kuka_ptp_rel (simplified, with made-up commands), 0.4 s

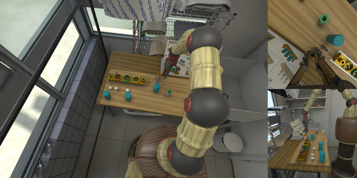R joints 5 36 34 75 0 34 -40, 656 -55 145, 0 0 -100, -58 82 0, 15. Torso joints 400. Base. Camera 43 194 1070, 44 2 -90, 5 -100 0

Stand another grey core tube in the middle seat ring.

PTP_REL {A1 -5.15, A2 -3.74, A3 -0.69, A4 2.13, A5 -0.01, A6 2.33, A7 5.16}
GRIP(0.0)
